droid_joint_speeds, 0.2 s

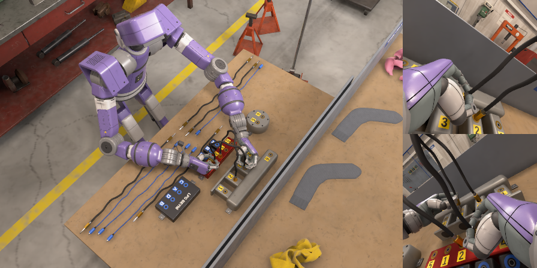R joints 44 30 -26 94 56 -30 55, 595 -77 66, 24 89 -39, 96 -26 -2, 0, tips 18 38 105, 19 56 107, 6 44 63, -10 43 56. L joints 86 15 -72 53 59 -10 80, 729 -51 96, 24 -89 -39, -96 -27 2, 0, tips 18 -37 105, 19 -56 107, 7 -44 63, -10 -42 56. Torso joints 445. Base. Camera 1137 -776 1639, -36 41 -84, 77 64 -3

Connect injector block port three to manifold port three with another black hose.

[0.00, 0.00, 0.00, 0.00, 0.00, 0.00, 0.00, 1.00, 0.000, 0.000, 0.000, 0.000, 0.000, 0.000, 0.000, 0.000, 0.000, 0.000, 0.000, 0.000, 0.02, -0.01, -0.05, -0.03, 0.07, 0.04, -0.03, 1.00, 0.000, 0.000, 0.000, 0.000, 0.000, 0.000, 0.000, 0.000, 0.000, 0.000, 0.000, 0.000, 0.000, 0.000, 0.000, 0.00]
